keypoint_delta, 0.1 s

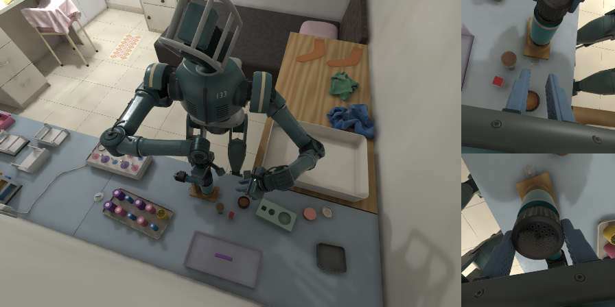R -96 817 385, -1 100 -1, -37 -2 -93, 57. L 49 781 327, -59 78 21, 33 0 94, 22. Base. Camera 1005, 1 85 52, 100 -1 0

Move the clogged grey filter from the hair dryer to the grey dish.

R494486501503499487508499506
